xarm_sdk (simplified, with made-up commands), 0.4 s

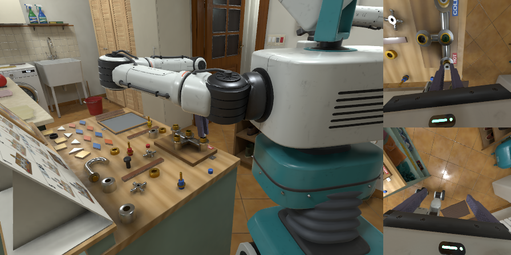R 384 -216 260, 0 0 -100, 0 -100 0, 128. L 383 208 97, -11 -9 -99, 64 -77 0, 19. Base. Camera -369 389 481, 89 -16 -42, -18 -98 -2
right.set_servo_cartesian([383.5, -216.5, 259.6, -180.0, 0.0, 0.0])
right.set_gripper_position(850)
left.set_servo_cartesian([382.9, 207.7, 97.4, -179.8, 8.0, 39.9])
left.set_gripper_position(124)
base.move(0.0, 0.0, 0.0)

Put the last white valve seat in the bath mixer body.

right.set_servo_cartesian([383.6, -216.5, 259.6, -180.0, 0.0, 0.0])
left.set_servo_cartesian([380.7, 206.0, 91.0, -179.8, 8.0, 39.9])
left.set_gripper_position(84)
base.move(0.0, 0.1, 0.0)
